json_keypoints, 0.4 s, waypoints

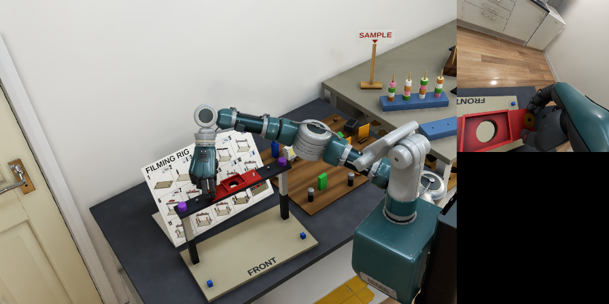R 559 170 1052, -1 0 -100, -55 84 1, 32, tips 15 23 124, 24 70 125, 7 71 125, -10 40 66, -21 39 59. Base. Camera -286 852 2085, 57 -52 -64, -73 -67 -11
{"arm": {"points": [559.4, 169.6, 1172.0, 572.9, 148.0, 1051.9, 544.4, 191.6, 1052.2], "thumb": [14.9, 23.3, 124.2], "index": [23.8, 70.2, 125.3], "middle": [6.6, 70.7, 125.1], "ring": [-9.6, 40.0, 66.2], "little": [-21.4, 39.0, 59.4]}, "base": [0.0, 0.0, 0.000]}

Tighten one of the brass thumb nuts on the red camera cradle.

{"arm": {"points": [559.1, 169.6, 1172.1, 574.4, 147.8, 1052.3, 544.2, 190.0, 1052.0], "thumb": [15.0, 23.2, 124.3], "index": [23.8, 69.5, 125.3], "middle": [6.5, 70.8, 125.1]}, "base": [0.0, -0.1, 0.000]}
